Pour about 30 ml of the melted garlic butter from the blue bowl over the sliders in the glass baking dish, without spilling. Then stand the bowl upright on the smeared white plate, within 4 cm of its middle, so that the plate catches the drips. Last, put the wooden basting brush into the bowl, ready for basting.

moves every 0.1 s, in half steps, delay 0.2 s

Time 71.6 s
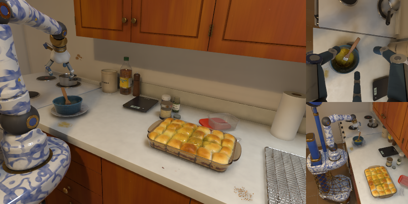C521 R381563501478586546581490558091t500446647i546527647m454527647e387496392

hold
hold
hold
hold
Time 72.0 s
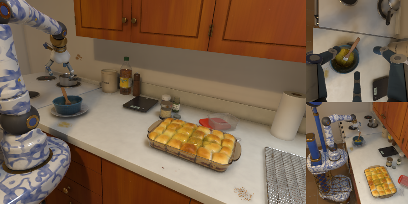C521 R381563501478586546581490558091t500446647i546527647m454527647e387496392

hold
hold
hold
hold
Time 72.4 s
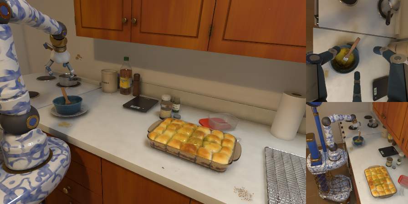C521 R381563501478586546581490558091t500446647i546527647m454527647e387496392

hold
hold
hold
hold
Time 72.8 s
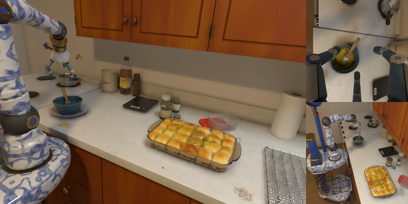C521 R381563501478586546581490558091t500446647i546527647m454527647e387496392

hold
hold
hold
hold
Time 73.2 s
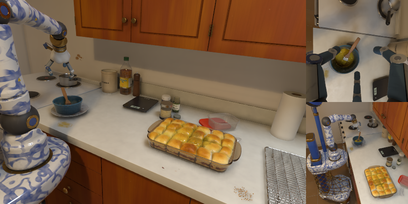C521 R381563501478586546581490558091t500446647i546527647m454527647e387496392

hold
hold
hold
hold
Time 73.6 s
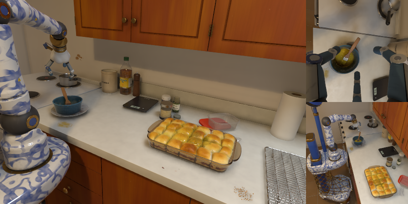C521 R381563501478586546581490558091t500446647i546527647m454527647e387496392

hold
hold
hold
hold
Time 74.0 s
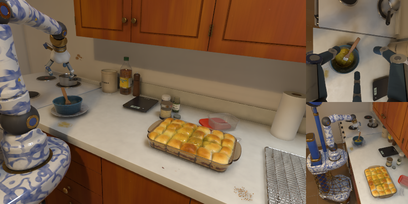C521 R381563501478586546581490558091t500446647i546527647m454527647e387496392

hold
hold
hold
hold
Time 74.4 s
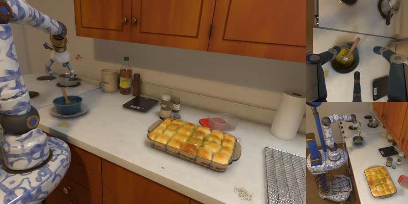C521 R381563501478586546581490558091t500446647i546527647m454527647e387496392

hold
hold
hold
hold
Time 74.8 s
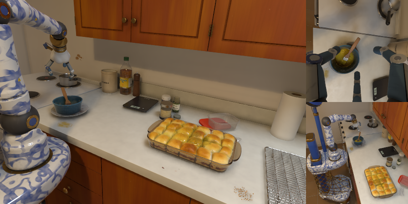C521 R381563501478586546581490558091t500446647i546527647m454527647e387496392

hold
hold
hold
hold
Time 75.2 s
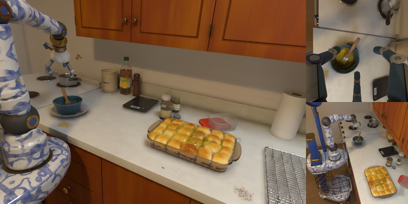C521 R381563501478586546581490558091t500446647i546527647m454527647e387496392

hold
hold
hold
hold
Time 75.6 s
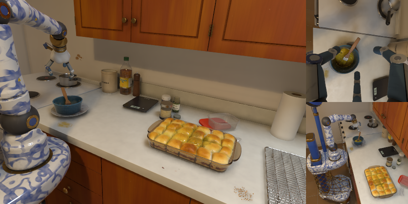C521 R381563501478586546581490558091t500446647i546527647m454527647e387496392

hold
hold
hold
hold
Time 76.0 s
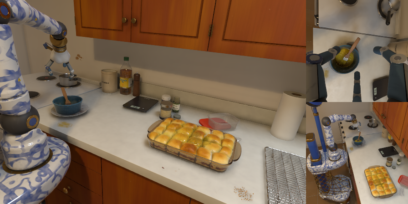C521 R381563501478586546581490558091t500446647i546527647m454527647e387496392

hold
hold
hold
hold
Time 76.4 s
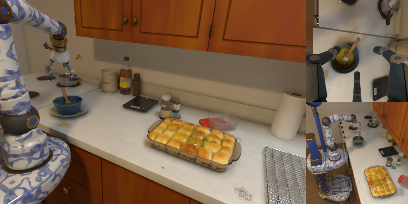C521 R381563501478586546581490558091t500446647i546527647m454527647e387496392

hold
hold
hold
hold
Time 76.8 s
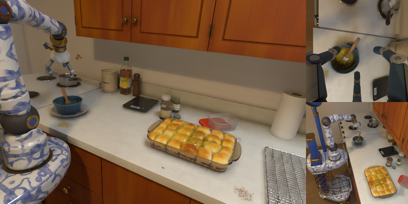C521 R381563501478586546581490558091t500446647i546527647m454527647e387496392

done
